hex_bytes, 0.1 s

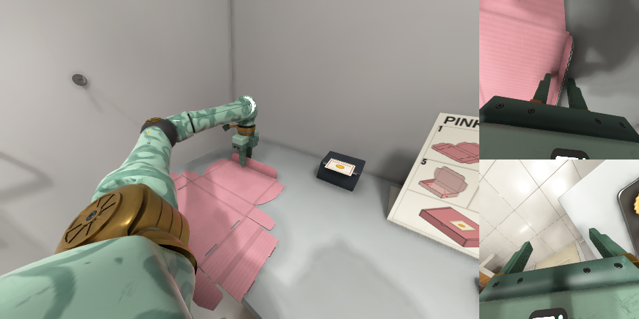R 537 275 -278, 0 100 0, -43 0 90, 110. L 25 341 566, 1 100 0, 63 -1 78, 31. Base. Head 65 31. Camera 369, 0 51 86, 100 0 0

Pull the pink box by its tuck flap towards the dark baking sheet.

800800800800800800000800800800800800800C06800800800800800
